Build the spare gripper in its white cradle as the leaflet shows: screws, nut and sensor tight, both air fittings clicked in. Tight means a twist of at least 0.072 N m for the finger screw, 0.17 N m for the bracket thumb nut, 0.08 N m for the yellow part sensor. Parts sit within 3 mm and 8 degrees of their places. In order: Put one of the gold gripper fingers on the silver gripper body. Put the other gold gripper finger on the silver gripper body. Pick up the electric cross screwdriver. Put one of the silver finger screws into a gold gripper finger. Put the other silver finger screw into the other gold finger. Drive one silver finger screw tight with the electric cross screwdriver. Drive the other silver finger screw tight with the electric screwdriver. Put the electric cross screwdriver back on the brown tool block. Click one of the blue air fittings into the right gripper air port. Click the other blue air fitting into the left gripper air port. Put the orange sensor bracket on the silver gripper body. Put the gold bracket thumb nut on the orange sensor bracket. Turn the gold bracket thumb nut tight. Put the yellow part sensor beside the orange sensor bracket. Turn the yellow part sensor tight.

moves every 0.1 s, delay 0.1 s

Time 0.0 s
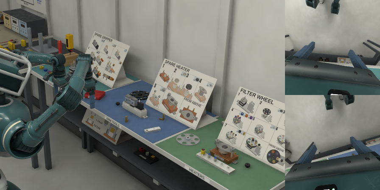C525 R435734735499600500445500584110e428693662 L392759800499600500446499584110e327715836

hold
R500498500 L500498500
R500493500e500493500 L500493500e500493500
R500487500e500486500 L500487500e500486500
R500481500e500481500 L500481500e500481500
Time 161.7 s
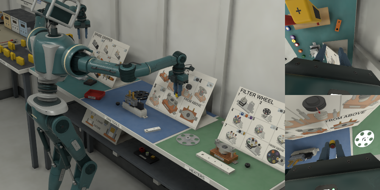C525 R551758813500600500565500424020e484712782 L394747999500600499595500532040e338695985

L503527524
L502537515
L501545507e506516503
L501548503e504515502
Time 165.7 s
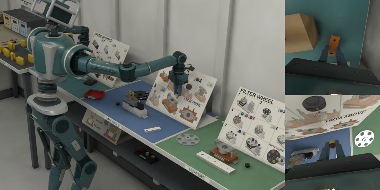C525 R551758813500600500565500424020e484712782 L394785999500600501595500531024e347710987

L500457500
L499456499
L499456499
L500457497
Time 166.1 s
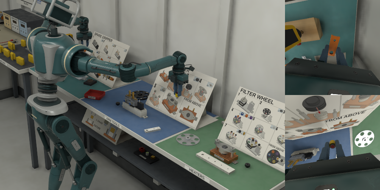C525 R551758813500600500565500424020e484712782 L394765999500600500595500532024e344702986

L500461493500499500500e495480497
L499471483500497500500
L498481473499495500500
L497492461499493500500
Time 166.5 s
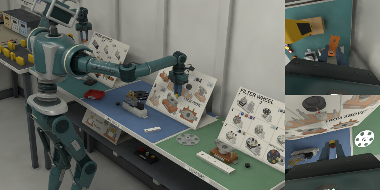C525 R551758813499600500565500424020e484712782 L394752999500600501593500536024e338695985

L497501452499492500500
L497505448499491500500
L498506447499490500500
L498506446499490500500
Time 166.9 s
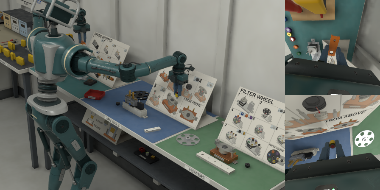C525 R551758813499600500565500424020e484712782 L393753999500600501589499546024e324696983

L498506445499491500500
L499506446499491500500
L501506448499490501500
L509506451499490500500e506492500
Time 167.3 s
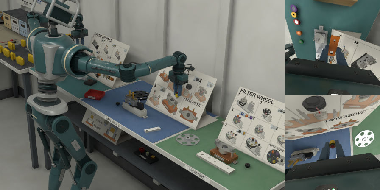C525 R551758813500600500565500424020e484712782 L393755990500600501580499560024e318698981

L518506454499491500500e518488503
L527506458498491500500e531486505
L535506461499491500500
L538505462499491500500
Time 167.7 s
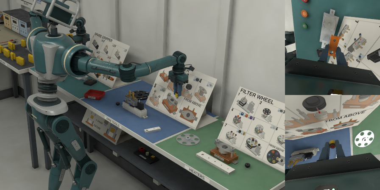C525 R551758813500600500565500424020e484712782 L404758972500600501571499571024e331691983

L539505462499490500500
L540505463499490499500
L539506464499491499500e551489492
L533505468499493499500e546479485
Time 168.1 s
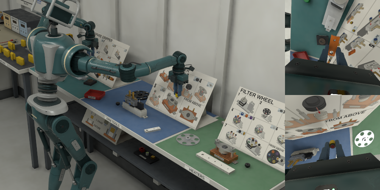C525 R551758813500600500565500424020e484712782 L419760957500600500561500579024e353686982

L527503474500494500500e542458471
L524502478500494500500e540450460
L523502480500494499500e536460460
L521502482500495499500e530473465
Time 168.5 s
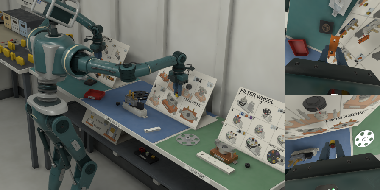C525 R551758813500600500565500424020e484712781 L431762946500600500553500585024e371668967

L514502489500497499500e519485477
L506500496
hold
hold
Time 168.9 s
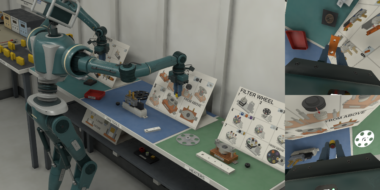C525 R551758813499600500565500424020e484712782 L436762942501600500550500587024e376665961

hold
B499498499
B497495496
B495490492
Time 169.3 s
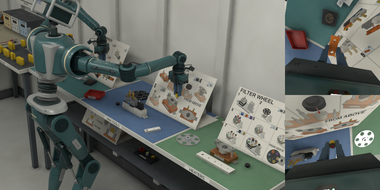C525 R551758812500600500565500424020e483712780 L436762941501600500550500587024e377665960

L500500499 B492485488
B490481484
B488477481
B486474479
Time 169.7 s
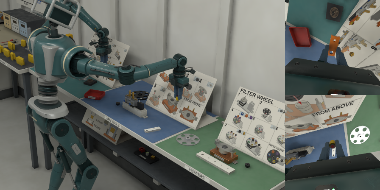C525 R550758797500600500562500422020e482712766 L441762931501600500554500584024e383665951

B484471476
B482468474
B481466472
B481465471
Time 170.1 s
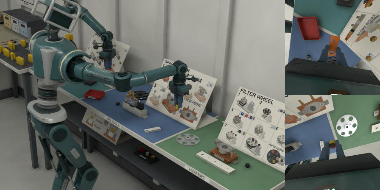C525 R548758769500600500556500417020e477712742 L449762910501600500560500580024e393665934

B480465470
B480464470
B480464470
B481465471
